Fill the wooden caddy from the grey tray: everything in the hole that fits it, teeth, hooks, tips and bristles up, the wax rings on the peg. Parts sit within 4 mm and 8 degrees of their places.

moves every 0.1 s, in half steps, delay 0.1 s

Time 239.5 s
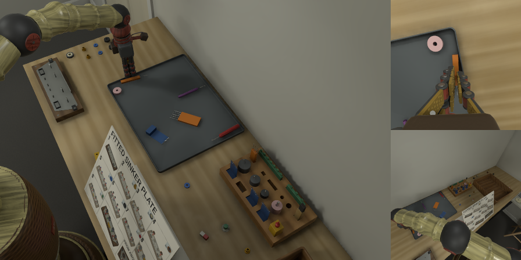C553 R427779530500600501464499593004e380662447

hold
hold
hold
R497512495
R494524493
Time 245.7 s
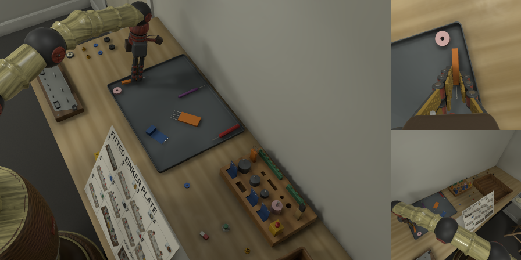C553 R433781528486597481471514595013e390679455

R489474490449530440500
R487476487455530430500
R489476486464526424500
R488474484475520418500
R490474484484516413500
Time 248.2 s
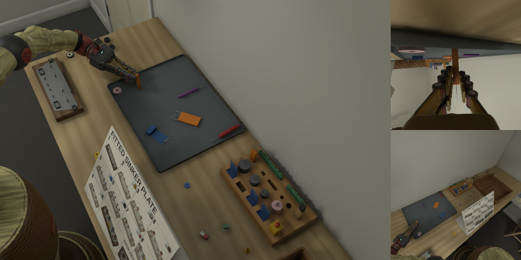C553 R432775521585523453548499588013e355698469

hold
hold
hold
hold
hold
R499492496506500509500
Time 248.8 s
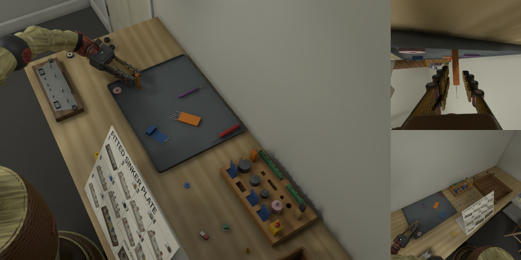C553 R432775521585523453548500588029e355698469

R499490496513500522500
R501484498521502536500
R501486496525502547500
R503484495531500552500
R503486495531500554500
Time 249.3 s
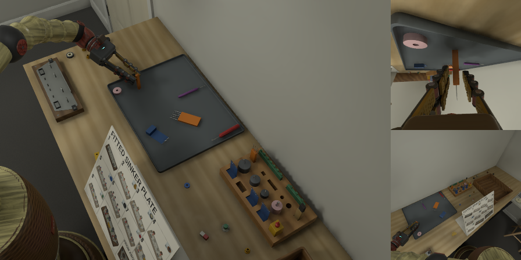C553 R433774521578546457549500587029e358683465

R503486495531500554500
R503488495530500557500
R503488495530500557500
R505490495531502554500
R504490493531502554500
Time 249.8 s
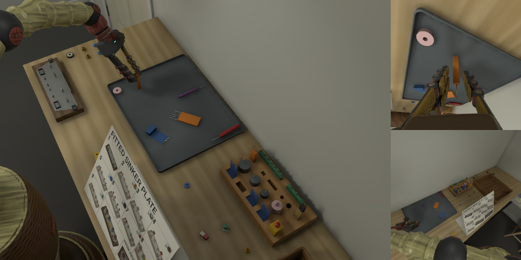C553 R434772520546586475548500588029e367661451

R505490495531500554500
R505490495531500554500
R505494495529500555500
R506496492530500557500
R507496494529500555500
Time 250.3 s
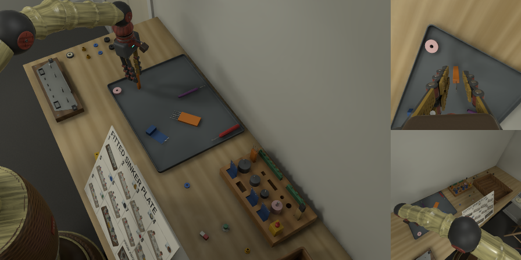C553 R435770520501600500549499587029e382654440

R505494495526500543500
R501496496520498532471
R497496497510498518500
Re513530501
hold
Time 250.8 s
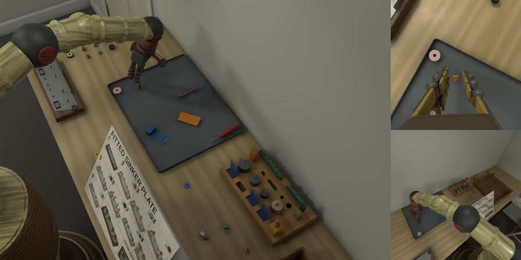C553 R437770519469593518549499587029e395660436

hold
hold
R499496496
hold
hold
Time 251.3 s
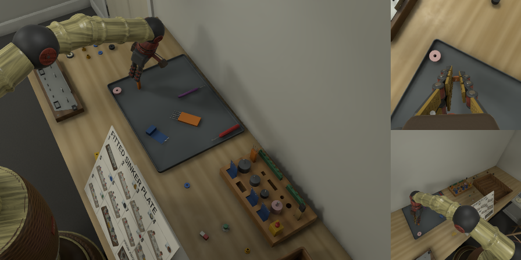C553 R437770519468593518549500587013e395660435

hold
R496486493500504500500
R498472484500510500500
R508454463498522499500
R521442440495534497500
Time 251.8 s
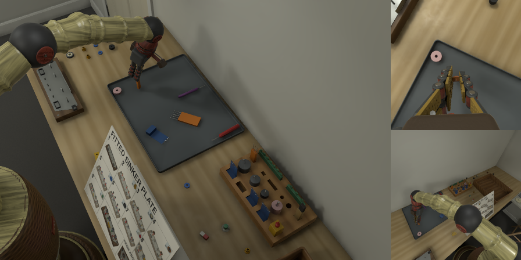C553 R437767517469593520553500585013e394658434

R541436421495542497500
R561438410493546497500
R577444406493546497500
R583448409493544497500
R586450410493544497500
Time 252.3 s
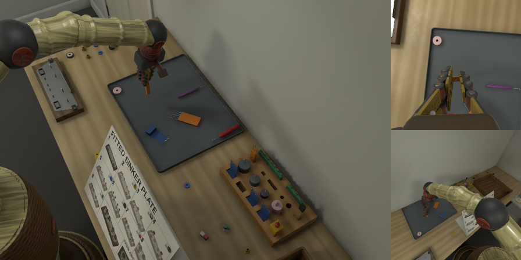C553 R451753496480595526581501559013e392643418

R588450412495544497500
R590454411495542497500
R593456413497542497500
R593460413497542497500
R595464414497542497500
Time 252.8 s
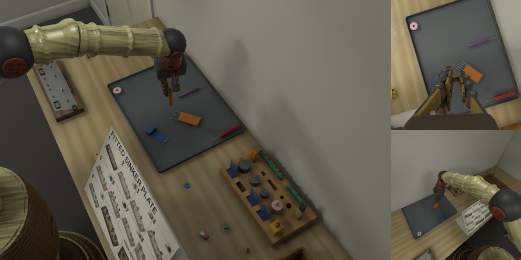C553 R475741474492596528597501524013e395637406

R597466414497542497500
R599470413498542499500
R599472413500542498500
R599476413501542496500
R599482415501544496500
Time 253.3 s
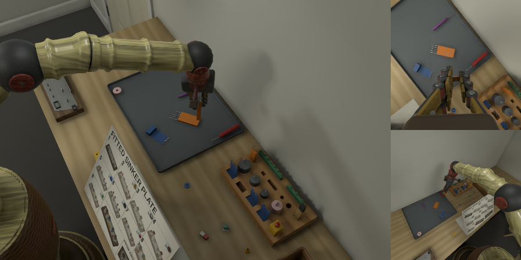C553 R501734453504596528599500487013e403638397

R601486415501544496500
R604496416501544496500
R604504418501544496500
R603518421503544495500
R599530423505546495500
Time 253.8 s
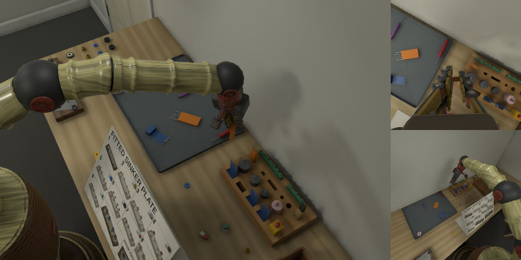C553 R528733432516595525587499450013e414645389

R593550431505546495500
R585568441505546495500
R567584460505544495500
R547586475504538493500
R526566490503528493500
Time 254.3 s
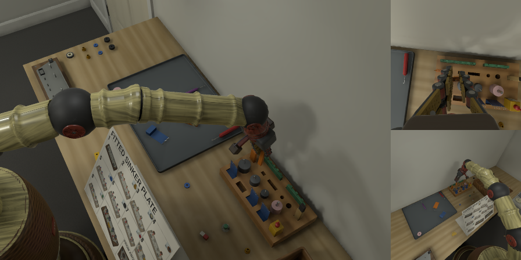C553 R549750417527594521561500420013e428661385

R510542498501518496500
R500518502501508498500
R496506501
hold
hold
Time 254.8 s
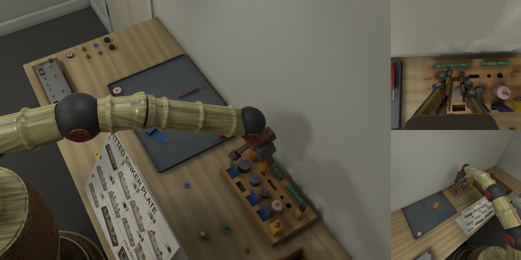C553 R552758416532593519551500414013e429665385

hold
hold
R496496501
hold
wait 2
R498502499
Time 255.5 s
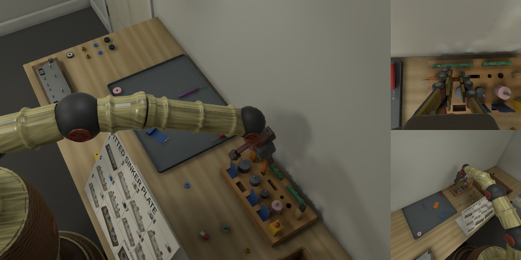C553 R552758417532593519552500414013e429665385

R497506497500500498500
R497512497
R497514497
R498514499
R498512499
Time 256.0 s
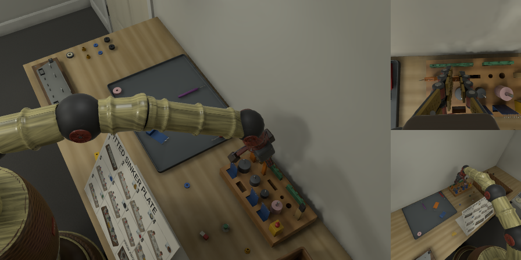C553 R552762417532593519552499414013e430666385

hold
hold
hold
hold
R498506499
R498516499
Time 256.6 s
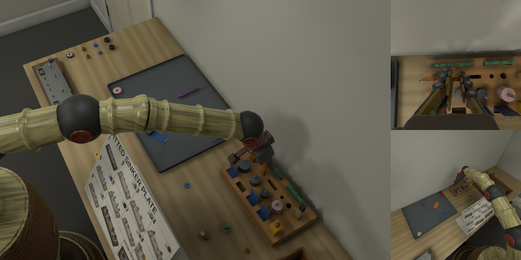C553 R552763417533593519552499414013e430667386

R498520499
R500516498500502500510
R500506498500502498509
hold
hold
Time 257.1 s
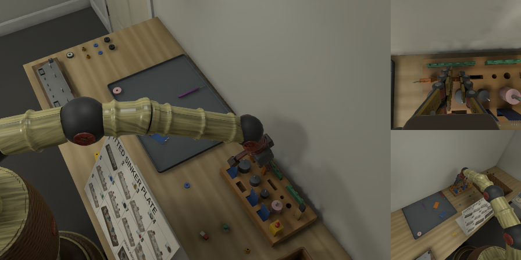C553 R552767417533593518551499414014e431669386

hold
hold
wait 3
R495482497
R493462497500500500527
R485434497
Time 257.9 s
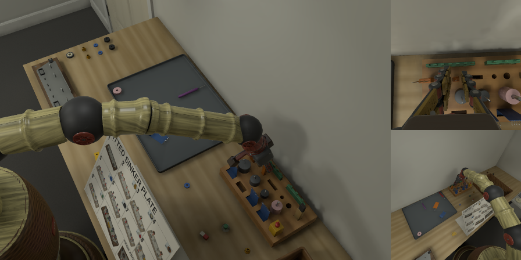C553 R552767417533593518551499414022e430669386

R467422498500498502500
R433426505499490502500
R401446515497478503500
R379470528491456506500
R376488539488434511500
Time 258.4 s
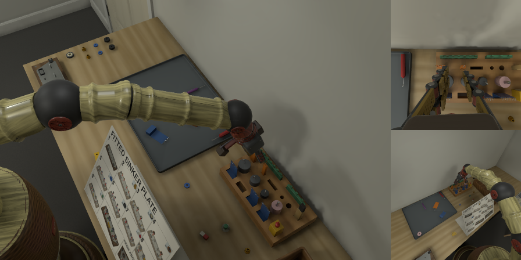C553 R540751418531593519557498418034e420652385

R374506550489416513500
R375512554491408512500
R373516556494404512500
R374516560498404511500
R377524562502406510500
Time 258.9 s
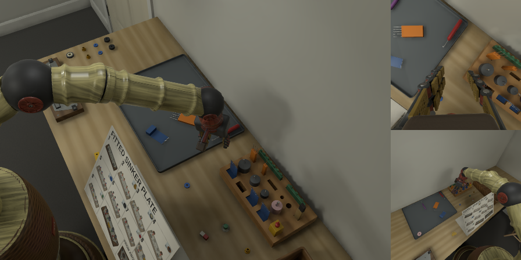C553 R508752430509597525597498474049e409642388

R379526563508406508500
R381532563512406509500
R384536564515408511500
R388540567516418509500
R393548568518430508500
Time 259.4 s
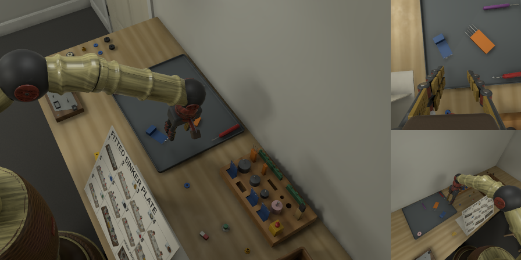C553 R478759446481595526585503553049e405643395

R408554563514454505500
R430558553507478503500
R458548539
R479532523502498501500
R494514508
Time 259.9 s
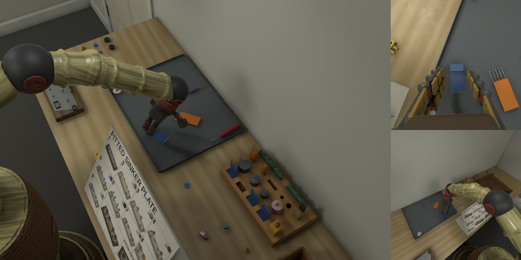C553 R458773461469592524561500579049e403648404

hold
R500496498
hold
hold
R498504499
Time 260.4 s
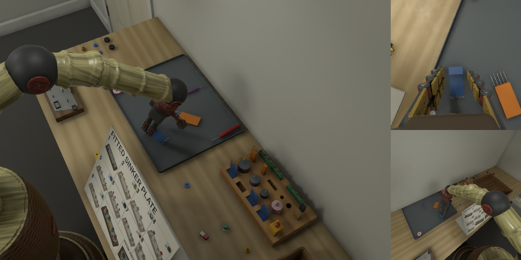C553 R457775462468592525560499580049e404649405

R498510499
R498518499
R498520499
R497524497
R497520497
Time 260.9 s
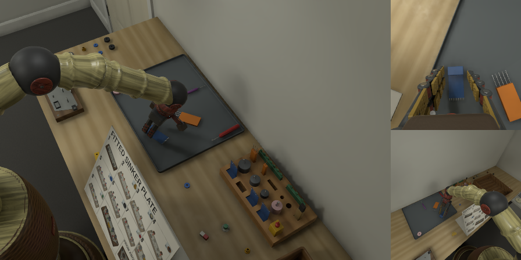C553 R457779462468592525561500580049e405651406

R500516498
R500512498
hold
hold
R497498497502500500477
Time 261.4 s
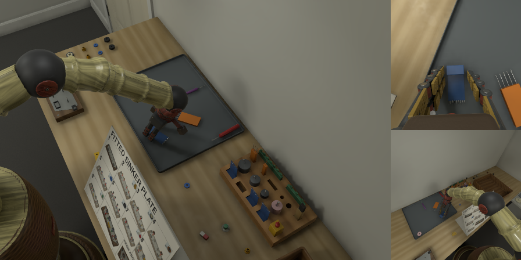C553 R457784463468592525561500580049e407654407

hold
Re500524500
R498498499
hold
Re503518503
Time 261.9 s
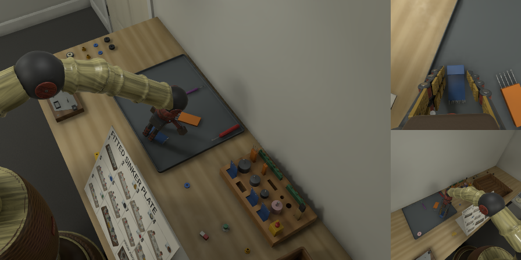C553 R457784462468591525561499580045e406655406

hold
hold
hold
hold
R500490498494500501500
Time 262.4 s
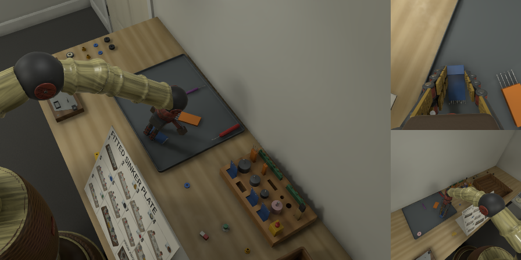C553 R457784462468591525561499580037e406655406

R500482498486500503500
R500476498468500505500
R501476496448502508500
R505484495433504503500
R509490496425506495500
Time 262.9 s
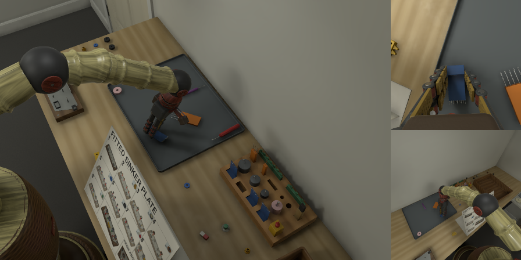C553 R457780462464593501561523576037e407657412

R509494496424508483500
R509494494425508470500
R510496491429506459500
R511496493433504450500
R511498493439502440500
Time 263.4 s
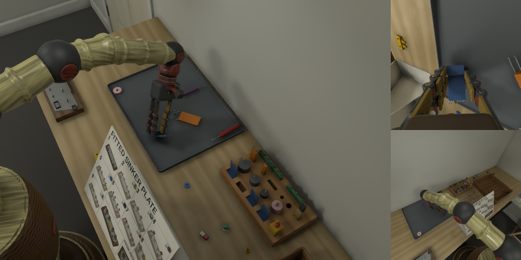C553 R460780461482582445575548546037e406671433

R511498493445500431500
R508498492454496425500
R508498492461494423500
R504498493473492437500
R503498493481494453500
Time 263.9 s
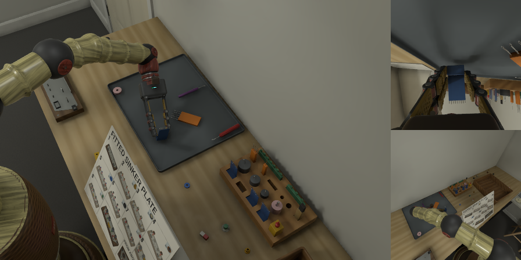C553 R463780460524550417594510533037e395683448

R501496496492496475500
R499498496498498490500
R500494498
hold
Re502524501
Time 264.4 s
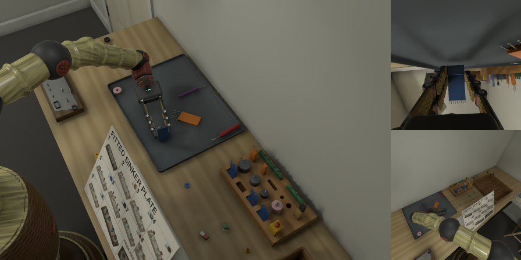C553 R464780460533541415593498536037e392686450

hold
R498500499
R499506496
R499512496
R499512496
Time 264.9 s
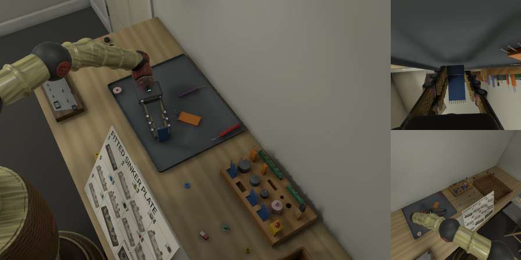C553 R464782459533541415593498535037e392687450

R498508499500500500516
hold
R498498499500500500500
hold
hold
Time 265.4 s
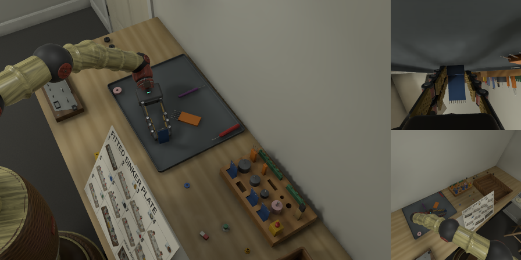C553 R464784460533541415594498535043e393690451

hold
hold
hold
R499494494507500503500
R500486492520500506500
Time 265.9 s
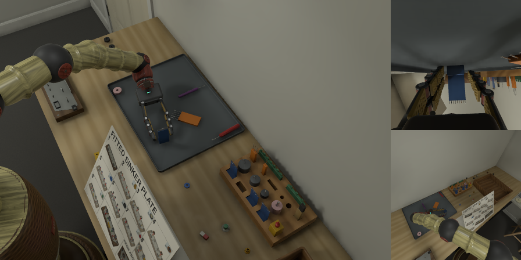C553 R464784460533541415593498535053e393690451

R501476487536500512500
R503466485550500519500
R504464483559500523500
R504466483561500525500
R504468483561500525500
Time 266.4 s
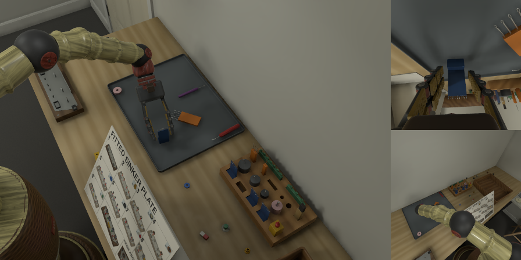C553 R465778457526573437593498536053e392667438

R505470485561500525500
R504470483561500525500
R506470482561500525500
R506472482554500522500
R505478486543500517500
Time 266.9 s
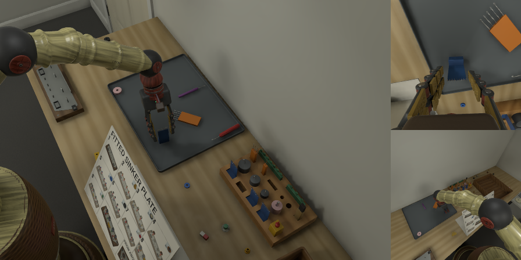C553 R466771453508598484593499536053e392644414

R502486491527500510473
R499492496512500506500
R498496499
hold
hold
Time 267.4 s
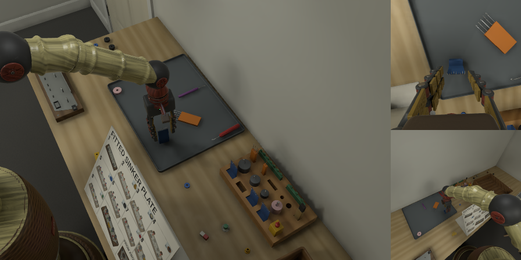C553 R467769451501600500593499536053e393640405

hold
hold
hold
hold
hold
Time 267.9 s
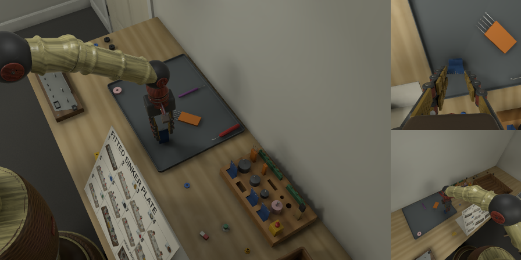C553 R467769451501600500593499535037e393640405

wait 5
R499498496
hold
hold
R497488495500506500500
R498478492500518500500
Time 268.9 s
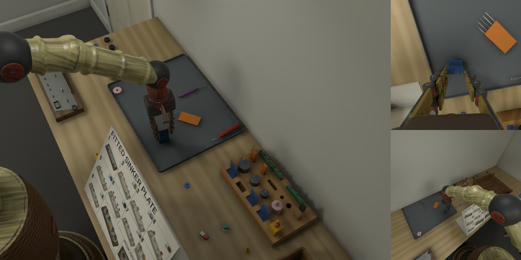C553 R467769451501600500594499535037e393640405

R501466485502540500500
R504462474502562500500
R514462464502580500500
R525468457502590500500
R534472453500594500500
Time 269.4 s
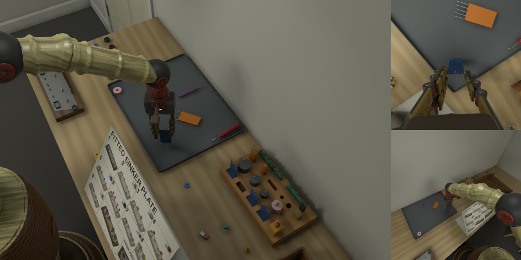C553 R469762445501600501599499487037e391636401

R538476452500596500500
R542478453500596500500
R546476452502596500500
R548478452502594500500
R548482452502594500500
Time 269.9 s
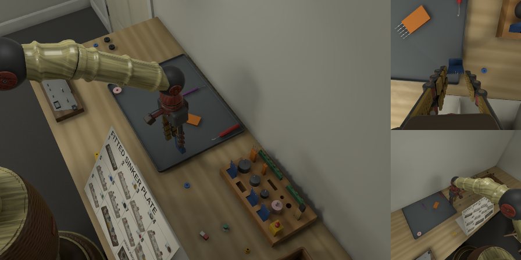C553 R480757434501600501555500416037e395636396

R551482453500596498500
R553482453500596498500
R553484455500596500500
R556484456502594500500
R556488456502596500500
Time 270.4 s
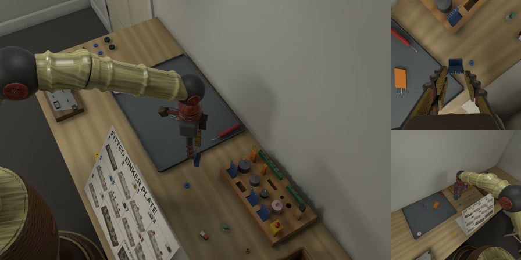C553 R494753422501600500473501404037e402638392

R556488456501596498500
R556490458500596500500
R558490460500594498500
R559494462500594500500
R560496466501596498500
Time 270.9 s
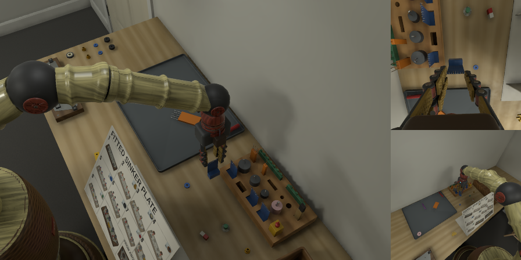C553 R509752412501600500410501456037e411644388

R560498467501596498500
R559502472500594500500
R560506476500594500500
R560512484501596498500
R555516491501594498500
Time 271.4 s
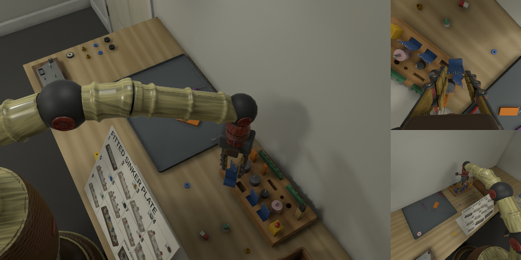C553 R526753405500600500408500539037e423655386

R549518497501588498500
R537516502500570498500
R524512505500550498500
R509502504500526498500
hold
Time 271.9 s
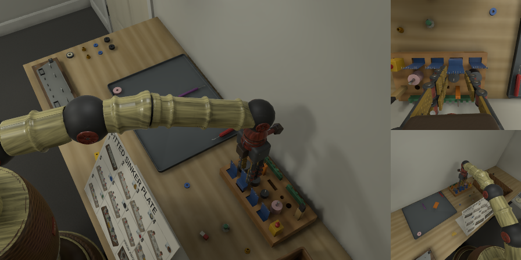C553 R536758406501600500448500585037e432669386

hold
R497496497
hold
R498502499
R496504501
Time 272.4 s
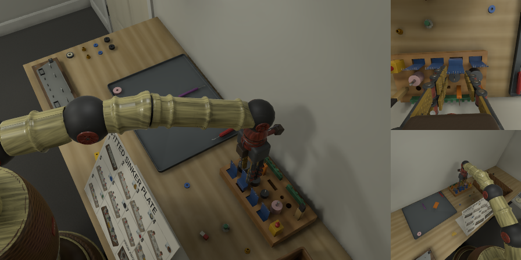C553 R536758405501600500449501586037e433669386

R496510499499500502500
R496514499
R496514499
R496510499
hold
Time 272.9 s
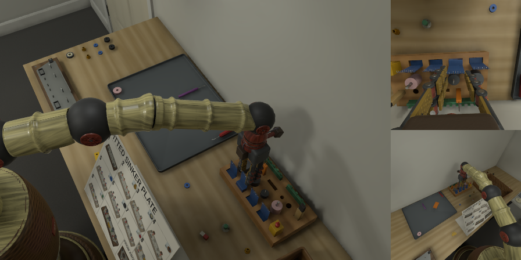C553 R536762406500600499449501586037e434672387

hold
R498496499
hold
Re506532501
hold
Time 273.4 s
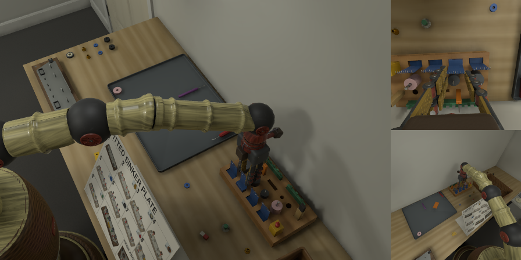C553 R536763406500600499449501586037e434672387

R497500497
R495512497
R498520499
R498516499
R498508499500500498510
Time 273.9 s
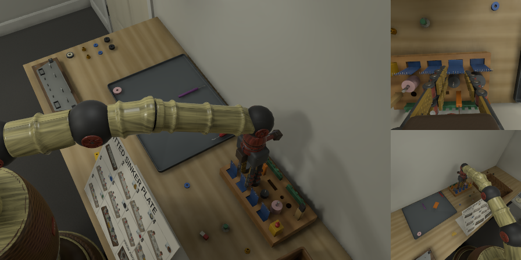C553 R536766406500600499449501586037e434674387

R496500499500500498509
hold
hold
hold
R497498497
